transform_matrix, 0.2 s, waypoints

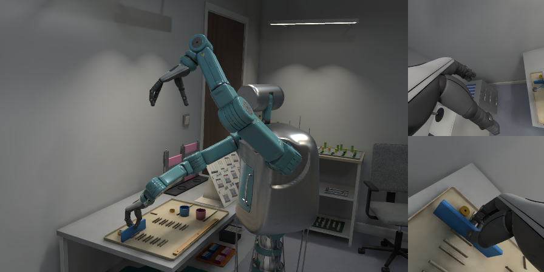R 610 -61 46, 0 0 -100, 81 -59 0, 4, tips 16 39 123, 22 58 124, 4 58 122. L 478 184 624, 0 0 -100, -100 0 0, 96, tips 15 12 123, 21 -106 124, 4 -106 125. Base. Camera 566 1471 750, -16 -97 -18, -99 16 4
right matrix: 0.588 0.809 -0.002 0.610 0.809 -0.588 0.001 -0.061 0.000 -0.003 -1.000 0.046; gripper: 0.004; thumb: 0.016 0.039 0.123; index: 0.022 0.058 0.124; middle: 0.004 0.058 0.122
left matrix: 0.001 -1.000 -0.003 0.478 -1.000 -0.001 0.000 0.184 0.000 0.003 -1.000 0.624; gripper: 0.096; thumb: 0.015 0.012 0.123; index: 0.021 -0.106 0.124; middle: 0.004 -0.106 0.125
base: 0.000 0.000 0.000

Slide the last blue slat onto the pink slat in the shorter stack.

right matrix: 0.588 0.809 -0.002 0.610 0.809 -0.588 0.001 -0.061 -0.001 -0.002 -1.000 0.047; gripper: 0.000; thumb: 0.017 0.053 0.117; index: 0.021 0.051 0.121; middle: 0.005 0.050 0.118
